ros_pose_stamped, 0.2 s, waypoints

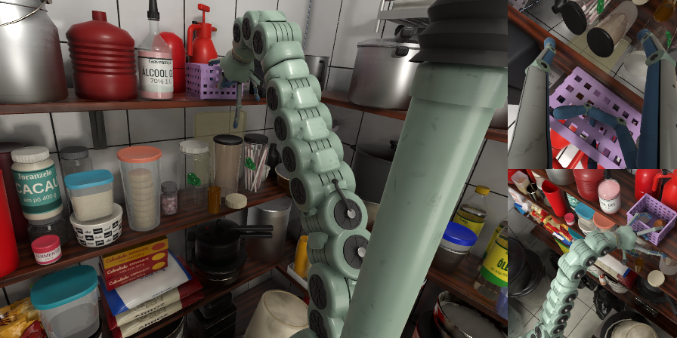R 681 -154 1813, 77 -27 -58, 42 90 14, 128, tips 0 -112 189, 116 -38 181, -23 -31 116, -36 49 192, -57 -19 191. Camera -98 357 1927, 70 -60 -38, -62 -78 9
pose: {position: {x: 0.6809, y: -0.1540, z: 1.8133}, orientation: {x: 0.222, y: 0.861, z: -0.039, w: 0.456}}
gripper: {position: 0.1282}
thumb: {thumb_x: 0.0000, thumb_y: -0.1115, thumb_z: 0.1889}
index: {index_x: 0.1164, index_y: -0.0378, index_z: 0.1811}
middle: {middle_x: -0.0229, middle_y: -0.0315, middle_z: 0.1159}
ring: {ring_x: -0.0355, ring_y: 0.0489, ring_z: 0.1916}
little: {little_x: -0.0573, little_y: -0.0186, little_z: 0.1913}

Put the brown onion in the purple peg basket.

pose: {position: {x: 0.6806, y: -0.1505, z: 1.8217}, orientation: {x: 0.216, y: 0.858, z: -0.035, w: 0.464}}
gripper: {position: 0.1285}
thumb: {thumb_x: 0.0000, thumb_y: -0.1111, thumb_z: 0.1888}
index: {index_x: 0.1166, index_y: -0.0380, index_z: 0.1809}
middle: {middle_x: -0.0225, middle_y: -0.0314, middle_z: 0.1165}
ring: {ring_x: -0.0355, ring_y: 0.0490, ring_z: 0.1914}
little: {little_x: -0.0575, little_y: -0.0187, little_z: 0.1917}
